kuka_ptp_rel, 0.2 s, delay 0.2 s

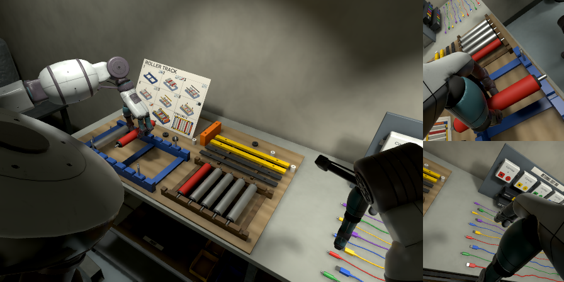R joints 105 59 -45 126 -111 102 -126, 635 -256 320, 0 0 -100, 100 0 0, 119, tips 21 -14 152, 30 130 154, 6 130 155. L joints 91 87 -56 96 116 -84 -67, 578 562 155, -3 12 -99, -24 96 12, 28, tips 21 -36 153, 30 -83 154, 6 -84 154. Torso joints 412. Base. Camera 128 -288 795, 59 56 -59, 72 -70 6

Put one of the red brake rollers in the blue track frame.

R: PTP_REL {A1 0.01, A2 -0.07, A3 -0.05, A4 -0.07, A5 -0.05, A6 0.01, A7 -0.02}
L: PTP_REL {A1 -1.66, A2 0.83, A3 -0.50, A4 -1.38, A5 -4.63, A6 -0.55, A7 -2.33}
L: GRIP(12.6)
